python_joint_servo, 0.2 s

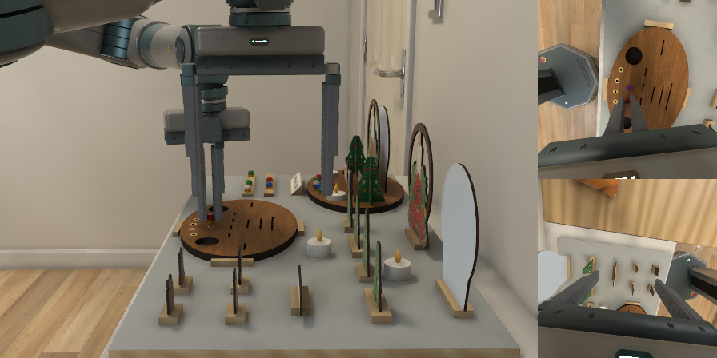R joints 65 72 -58 116 -93 101 -24, 496 -447 176, 0 0 -100, -91 42 1, 128. L joints 75 -1 -89 87 -105 90 -12, 533 -138 52, 0 0 -100, 99 -17 0, 13. Torso joints 714. Camera 247 -1041 343, 39 89 -24, 92 -40 -2
right.servo_j([1.129, 1.254, -1.004, 2.016, -1.630, 1.759, -0.416])
right.gripper.move(0.128)
left.servo_j([1.312, -0.018, -1.558, 1.513, -1.833, 1.571, -0.213])
left.gripper.move(0.013)
torso.move(0.714)

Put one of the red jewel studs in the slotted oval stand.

left.servo_j([1.303, -0.019, -1.566, 1.506, -1.843, 1.562, -0.216])
left.gripper.move(0.000)
